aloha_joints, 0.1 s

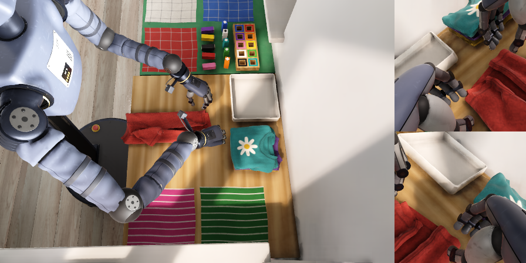R joints 55 35 -91 85 31 -31 62, 565 -79 806, 0 22 -98, 94 33 7, 26, tips 15 26 124, 21 67 125, 4 68 125, -13 68 122, -27 70 109. L joints 11 12 -28 96 16 -58 17, 519 57 812, 1 -20 -98, -96 27 -6, 30, tips 15 -24 124, 21 -69 125, 4 -70 125, -12 -70 122, -28 -72 109. Torso joints 775. Base. Camera 487 -534 1985, 2 37 -93, 100 -3 1
[0.193, 0.213, -0.494, 1.676, 0.279, -1.012, 0.293, 0.31, 0.015, -0.024, 0.124, 0.021, -0.069, 0.125, 0.004, -0.070, 0.125, -0.012, -0.070, 0.122, -0.028, -0.072, 0.109, 0.959, 0.605, -1.589, 1.488, 0.533, -0.544, 1.083, 0.27, 0.015, 0.026, 0.124, 0.021, 0.067, 0.125, 0.004, 0.068, 0.125, -0.013, 0.068, 0.122, -0.027, 0.070, 0.109, 0.775, 0.000, 0.000, 0.000]

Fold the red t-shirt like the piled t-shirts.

[0.238, 0.203, -0.544, 1.610, 0.220, -0.970, 0.408, 0.31, 0.015, -0.024, 0.124, 0.021, -0.069, 0.125, 0.004, -0.069, 0.125, -0.012, -0.069, 0.122, -0.028, -0.072, 0.109, 0.971, 0.604, -1.615, 1.468, 0.569, -0.495, 1.044, 0.27, 0.014, 0.026, 0.124, 0.021, 0.067, 0.125, 0.004, 0.068, 0.125, -0.013, 0.068, 0.121, -0.027, 0.069, 0.109, 0.775, 0.000, 0.000, 0.000]
